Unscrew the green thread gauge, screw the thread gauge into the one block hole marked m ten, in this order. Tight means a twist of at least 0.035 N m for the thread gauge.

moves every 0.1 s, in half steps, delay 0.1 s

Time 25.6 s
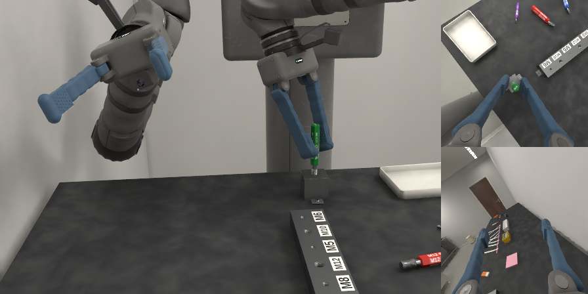C521 R465539403492507401407534510124e443593521 L535586472529591472431500428025e589510453

hold
L499500499500526500500
L497500497500558500500
L496500498500596500500
L494500497500626500500
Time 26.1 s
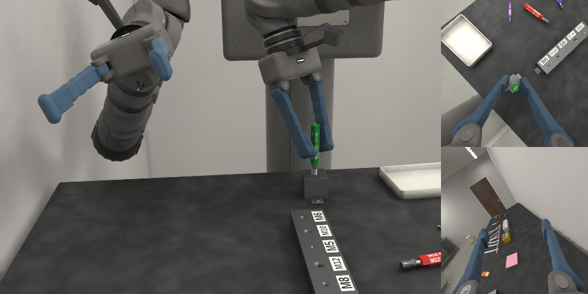C521 R465539403492507401407534510124e443593521 L535586472522592466416500446025e591508453

L493500498500644500500
L493500501500652500500
L493500504500654500500
L493498507501656501500
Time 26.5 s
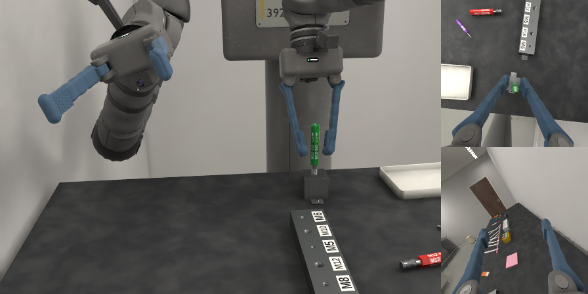C521 R465539403492507401407534510124e443593521 L534586471493592460402501520025e606502454

L491498508501656501500
L494498508500656503500e656488544
L494498508500648503500e628480546
L495498507501638504500e589460541
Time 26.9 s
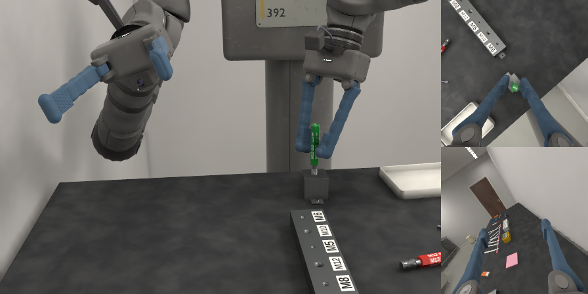C521 R465539403492507401407534510124e443593521 L533586472467592479448501585025e629500459

L497498506501628504500e552458531
L497496503501620504500
L497496503501616504500
L497496503503614503500
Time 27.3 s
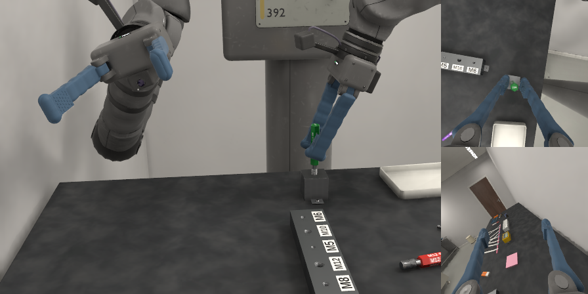C521 R465539403492507401407534510124e443593521 L533586474461592504511500599025e635494463

L498498504501614501500
L501498504501618501500
L503498506501624501500
L504500507501634501500
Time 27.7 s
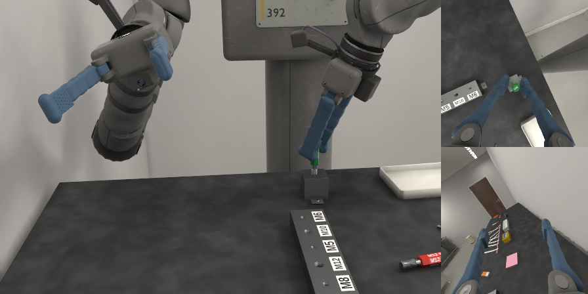C521 R465539403492507401407534510124e443593521 L533586474470592526566500575025e630495461

L504498507501642501500
L505500506501648501500
L506498503503636500500
L504498502503614500475
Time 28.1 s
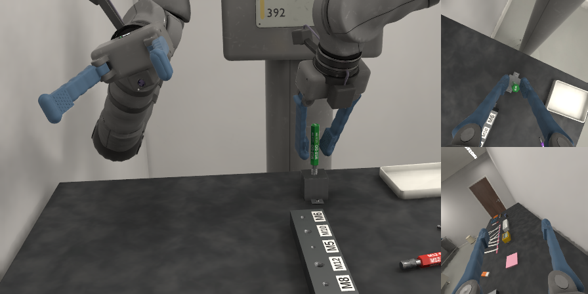C521 R465539403491507401407534511124e443593521 L534586475496592540599500511025e613495456

L504498502501578499500
L503500500500544500500
hold
hold
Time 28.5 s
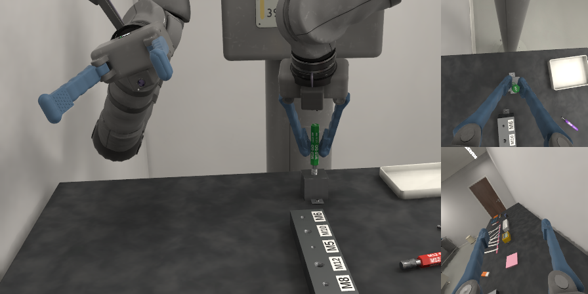C521 R465539403492507401407534510124e443593521 L534586475510591540597500477011e604493455

hold
hold
L499500499499478501500e518498502
L496500498499450501500
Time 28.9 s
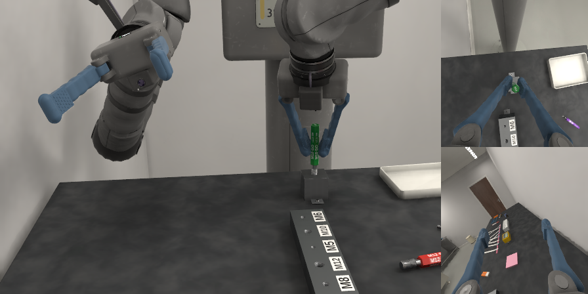C521 R465539403492507401407534510124e443593521 L534586475509591540597500478011e604493455

L493500498499410501500
L492500497500380500500
L492500497500362500500
L493500495501356499500
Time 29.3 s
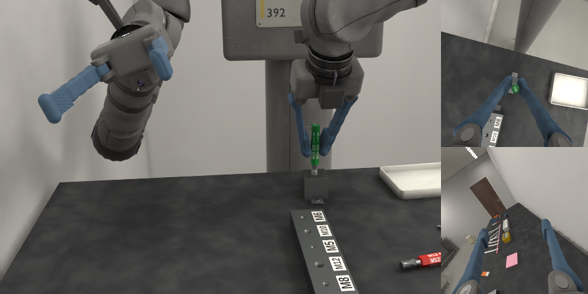C521 R465539403492507401407534510124e443593521 L533586475488592538596500530011e618495457

L495500494503358500500e599496532
L496500493503364500500
L496500493503372500500e560486527
L499500493503378500500e542492519
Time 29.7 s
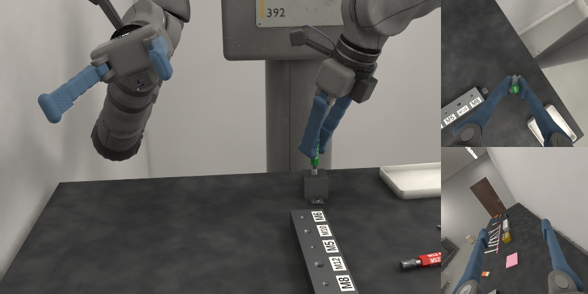C521 R465539403492507401407534510124e443593521 L532586474466592520552501585011e632494462

L500500494503382500500
L502500493503382503500
L503500494503380503500
L503500494503374503500
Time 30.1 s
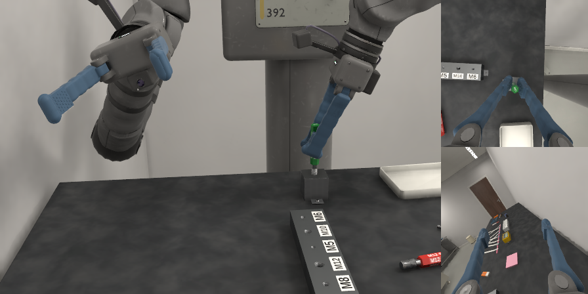C521 R465539403492507401407534510124e443593521 L532586473460592496493501600011e634495463

L506500495504364502500
L507500496503354503500e397522461
L507500496503346503500e366516460
L509500498500342503500
